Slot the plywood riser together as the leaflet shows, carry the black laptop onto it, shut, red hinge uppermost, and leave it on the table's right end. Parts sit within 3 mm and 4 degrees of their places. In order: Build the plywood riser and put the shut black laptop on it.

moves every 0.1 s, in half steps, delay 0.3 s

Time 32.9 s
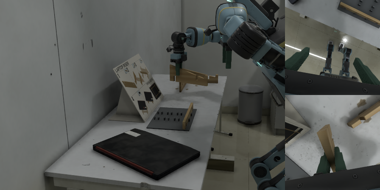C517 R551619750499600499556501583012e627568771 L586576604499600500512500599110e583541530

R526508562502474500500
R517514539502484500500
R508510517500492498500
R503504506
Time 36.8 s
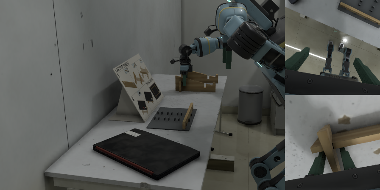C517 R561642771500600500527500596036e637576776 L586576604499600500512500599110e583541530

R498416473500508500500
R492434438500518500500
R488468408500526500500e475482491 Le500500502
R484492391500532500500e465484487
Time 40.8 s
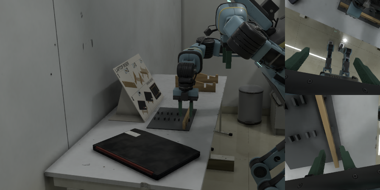C517 R545643625500600500597500474036e577573693 L586576604499600500512500599110e583541530

hold
hold
R500500500500500500465
hold
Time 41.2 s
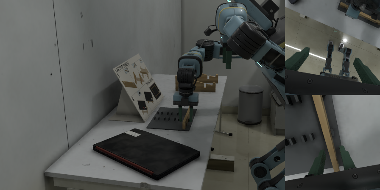C517 R545647625500600500597500474036e577575693 L586576604499600500512500599110e583541530

hold
hold
hold
hold
hold
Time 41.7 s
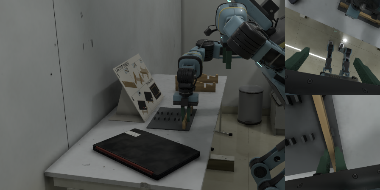C517 R545647625500600500597500474011e577575693 L586576604499600500512500599110e583541530

hold
R500484500
R501464504
R507442523
R516434549e506452557
R524450576e511456582
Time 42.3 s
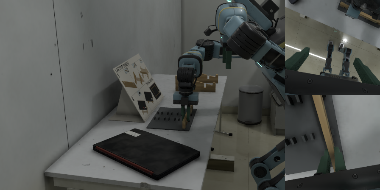C517 R546643625500600500597500474011e577573694 L586577604499600500512500599110e583541530

R532474595500500498500e517472601
R534488604e524480604
R534492606
R534492606
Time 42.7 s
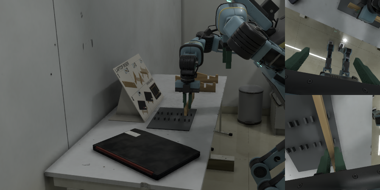C517 R550633640500600500597500474011e579565711 L586576604499600500512500599110e583541530

R534492606
R536492606
R536492606
R534492606e565496587
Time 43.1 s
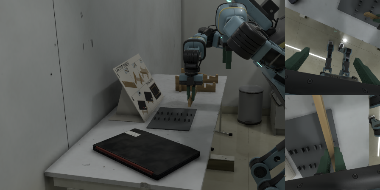C517 R558631662500600500597500474011e587563733 L586577604499600500512500599110e583541530

R532492605e572494582
R534490606
R534490604
R534492606
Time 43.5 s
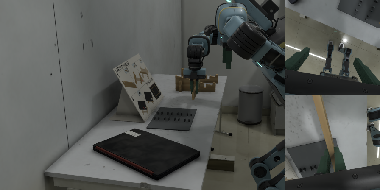C517 R565629685500600500597500474011e602562752 L586577604499600500512500599110e583541530

R534494606
R536496606e596512553
R536500604
R534500606502502498500
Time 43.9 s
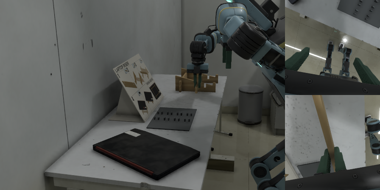C517 R573628708500600499597499474011e621566768 L586576604499600500512500599110e583541530

R534502606
R534500606
R536500606
R536500606
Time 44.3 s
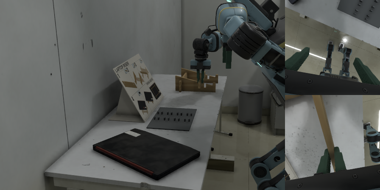C517 R580628730501600499596499473011e642571776 L586577604499600500512500599110e583541530

R536502604
R535504602
R532504595
R525510572
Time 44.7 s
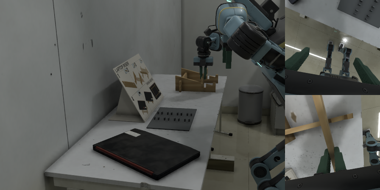C517 R588628753501600499596499474011e660577779 L586576604499600500512500599110e583541530

R514514542
R506510519
hold
hold
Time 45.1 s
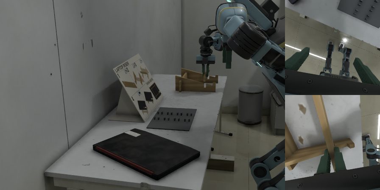C517 R593630768500600499596499473011e669580778 L586576604499600500512500599110e583541530

hold
hold
R498512500
R498524502
R500534502
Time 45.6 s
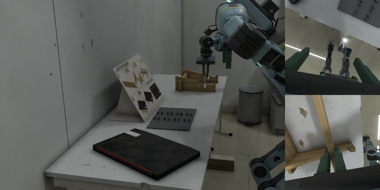C517 R593630769500600499596499473011e669580778 L586576604499600500512500599110e583541530

R500538502
R500536500
R500528500
R500522500
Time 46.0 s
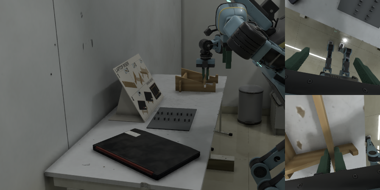C517 R593637769501600499596499473011e669580778 L586576604499600500512500599110e583541530

R500518500
R500510500502500500500
hold
hold
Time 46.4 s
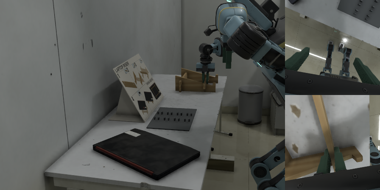C517 R593642769501600499596499473011e669580778 L586576604499600500512500599110e583541530

hold
R500506500
R500514500
R500516500
R500514500
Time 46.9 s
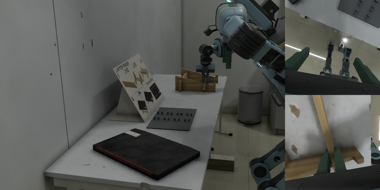C517 R593643769500600500596500473011e669580778 L586576604499600500512500599110e583541530

R500508500
hold
hold
R500504500500500500524
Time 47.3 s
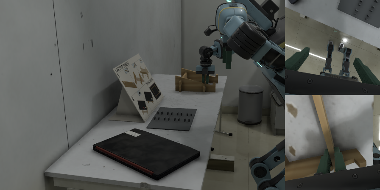C517 R593646769500600500596500473011e668580778 L586576604499600500512500599110e583541530

hold
hold
hold
hold
hold
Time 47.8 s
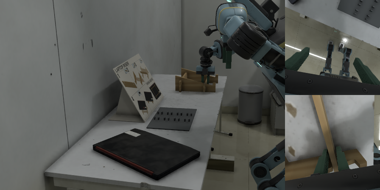C517 R593646769500600499596500473034e668580778 L586577604499600500512500599110e583541530

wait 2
R500484500 L489512494502504498500
R500464500 L475526489505508497500
R499434494 L457546478509514495500
R496418483500498500506 L442560470513520496500
